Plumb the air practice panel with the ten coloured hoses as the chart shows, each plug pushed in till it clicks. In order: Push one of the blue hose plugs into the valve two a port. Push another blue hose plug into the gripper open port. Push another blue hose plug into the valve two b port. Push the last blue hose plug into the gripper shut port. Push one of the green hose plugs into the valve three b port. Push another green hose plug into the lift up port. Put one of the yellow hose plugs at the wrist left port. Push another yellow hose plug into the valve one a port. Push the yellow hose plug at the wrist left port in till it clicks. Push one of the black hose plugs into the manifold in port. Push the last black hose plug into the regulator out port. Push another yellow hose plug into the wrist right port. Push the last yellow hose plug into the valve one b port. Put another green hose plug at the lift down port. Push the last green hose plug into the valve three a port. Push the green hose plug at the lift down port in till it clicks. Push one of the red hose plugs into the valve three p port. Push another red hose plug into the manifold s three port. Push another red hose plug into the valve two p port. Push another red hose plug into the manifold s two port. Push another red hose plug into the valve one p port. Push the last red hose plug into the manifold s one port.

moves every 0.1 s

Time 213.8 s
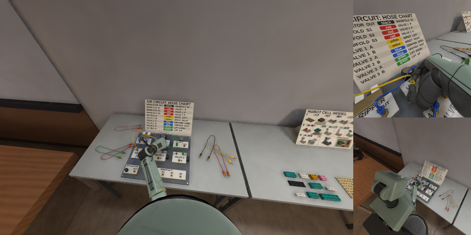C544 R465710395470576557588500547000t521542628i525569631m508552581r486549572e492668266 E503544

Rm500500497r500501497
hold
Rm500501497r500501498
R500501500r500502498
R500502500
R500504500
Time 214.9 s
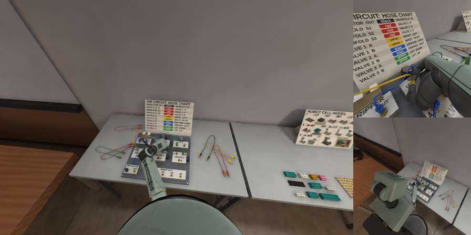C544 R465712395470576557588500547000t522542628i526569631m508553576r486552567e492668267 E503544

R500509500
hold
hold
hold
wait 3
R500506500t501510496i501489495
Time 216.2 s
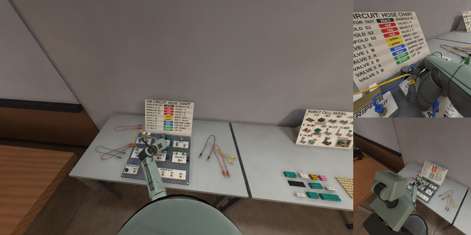C544 R465712394470577556588500547003t522540628i525571632m508553576r486552567e492668266 E503544

R503491494t500495500i500505499m500500501r500500501
R506481490500500500500t500494501i498509499m500499506r500498505
R513471487498502498500i498507499m500498509r500499506
R521466487495504496500t500499501i498503500m500498509r500499506
R533466490490507492500m500500507r500499506
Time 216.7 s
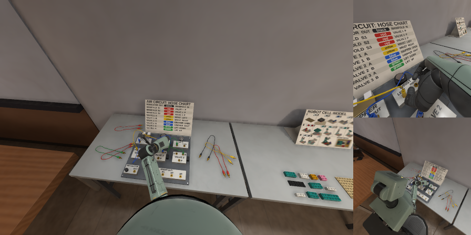C544 R473699388476581553590499543011t522535629i523579631m508551585r486551574e494669263 E503544

R544469492485510489500i500499500m500501505r500499505
R551476494481512488500r500498505
R556485494478513488500
R558492495476513490500
R560497495475514491500
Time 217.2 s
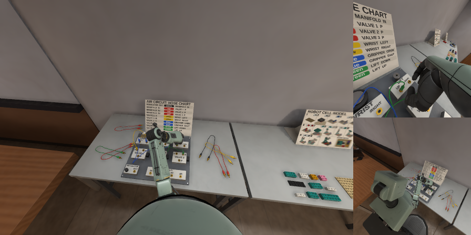C544 R504690382502598520597493523011t522535629i523578631m508552589r486548579e494664278 E503544

R561499495475514493500
R561499495475513495500
R561503495476512497500
R559507495477512498500
R551513495481511499500
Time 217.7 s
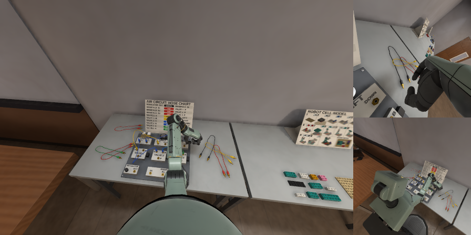C544 R534692377507597478600493505011t522535629i523578631m508552589r486548579e501653300 E503544

R543518496485508500500
R534524496489506501500
R525527497493504501500
R515527498496502500500
R507524500
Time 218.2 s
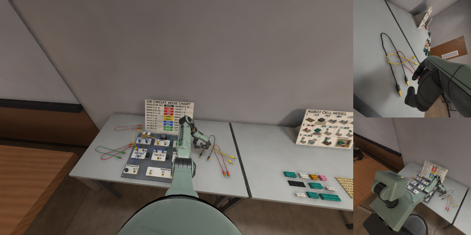C544 R550706374502591458600495495011t522535629i523578631m508552589r486548579e510645311 E503544

R502518500
R501512500
R500507500
hold
hold
R500500500
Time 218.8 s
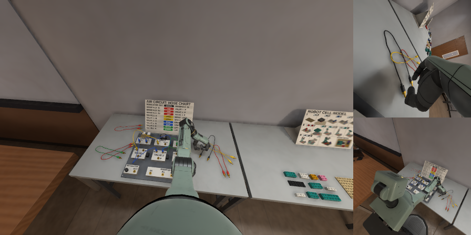C544 R551711375503591459600495495011t522535629i523578631m508552589r486548579e510644311 E503544

hold
hold
R500507495
R500514491
R500518489
R499519490
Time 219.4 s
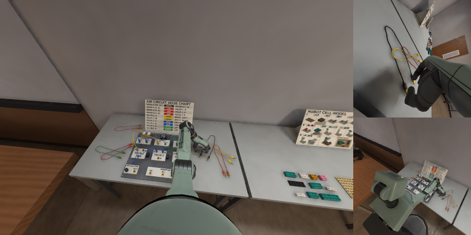C544 R551716372503591459600495495011t522535629i523578631m508552589r486548579e510646309 E503544

R499518493
R500515498
R500511500
R500507500
R500504500
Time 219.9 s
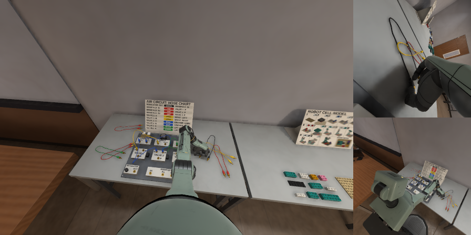C544 R551724370503591459600495495011t522535629i523578631m508552589r486548579e510646309 E503544

hold
hold
Rt501500500i500498500
Rt501504500i501495500
hold
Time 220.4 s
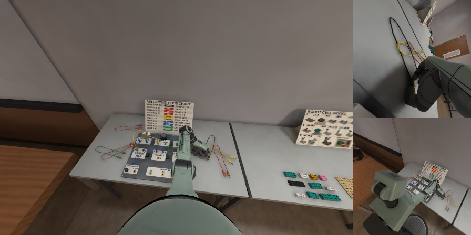C544 R551724370503591459600495495009t522536628i524576630m508552589r486548579e510646309 E503544

Ri500495500
Ri500495500
Rt500501500
R499502499t500499500i500501500
R499504499t501504497i501495497m500500499r500500499
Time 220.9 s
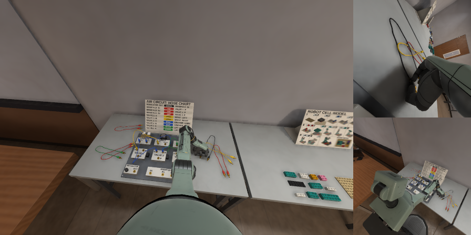C544 R551724370503591459600495495003t522539628i524571630m508552589r486548579e510646309 E503544

R500506499t501511494i502488494m500500496r500500496
R500506500t502516492i503483491
Ri503486493m500500496r500500496
R499501499t503517492i501485493m500500496r500500497
R499497499t503516493m500500496r500500497
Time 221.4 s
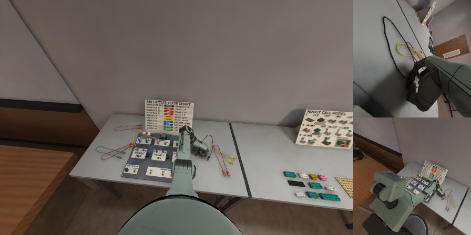C544 R551724371503592460600494495000t521542626i531567628m508552584r486548574e510646310 E503544

R499491499t504516493i497485493m500500496r500501497
R499485499t505515493m500500496r500501497
R500483499t505511496i497489494m500500496r500501497
R500485499t505507497i500492495m500500497r500501497
R500491500i501493496m500501497r500501497
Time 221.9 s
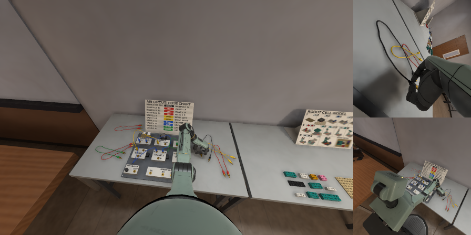C544 R551718370503591459600495495000t521542628i525568630m508552578r486550570e510648307 E503544

hold
Rm500502498r500502498
hold
hold
R501490502
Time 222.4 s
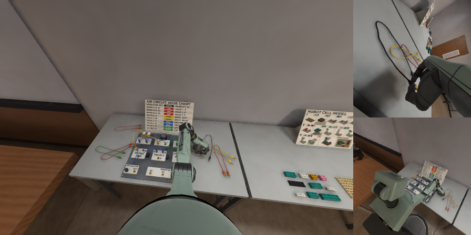C544 R550716370503591459600495495001t523541628i525568630m508555575r486552567e510648307 E503544

R501480505
R502472513
R504468520
R505462527502499499500
R505458530504499497500
